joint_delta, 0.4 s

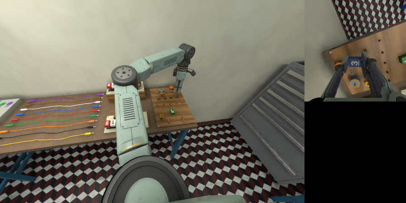R joints -14 102 89 78 79 93 46, 768 -253 59, 0 0 -100, -94 33 0, 33. Torso joints 595. Base. Head -7 47. Camera 235 -10 516, 68 -8 -73, -12 -99 0

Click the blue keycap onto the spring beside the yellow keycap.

R362525460661467506429489 B500500500 E500499
